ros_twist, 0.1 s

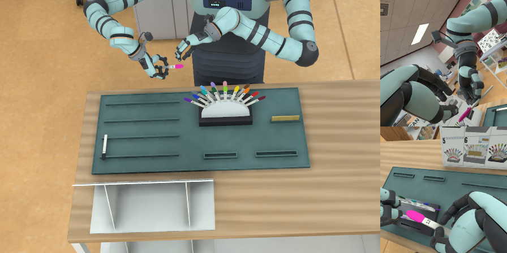R 484 -158 267, -55 64 -54, 77 13 -63, 1, tips 15 28 91, 16 46 92, 6 37 56. L 476 -106 320, 39 -49 -78, -59 51 -62, 15, tips 13 -25 104, 20 -54 105, 5 -53 105. Base. Camera 1625 192 1605, -56 -14 -82, -17 98 -6

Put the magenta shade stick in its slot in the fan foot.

right_twist: {linear: {x: 0.102, y: 0.015, z: -0.053}, angular: {x: 0.40, y: 0.13, z: -0.15}}
right_gripper: {position: 0.000}
right_thumb: {thumb_x: 0.000, thumb_y: 0.000, thumb_z: 0.000}
right_index: {index_x: 0.000, index_y: 0.000, index_z: 0.000}
right_middle: {middle_x: 0.000, middle_y: 0.000, middle_z: 0.000}
left_twist: {linear: {x: 0.000, y: 0.000, z: 0.000}, angular: {x: 0.00, y: 0.00, z: 0.00}}
left_gripper: {position: 0.015}
left_thumb: {thumb_x: 0.000, thumb_y: 0.000, thumb_z: 0.000}
left_index: {index_x: 0.000, index_y: 0.000, index_z: 0.000}
left_middle: {middle_x: 0.000, middle_y: 0.000, middle_z: 0.000}
cmd_vel: {linear: {x: 0.000, y: 0.000}, angular: {z: 0.00}}
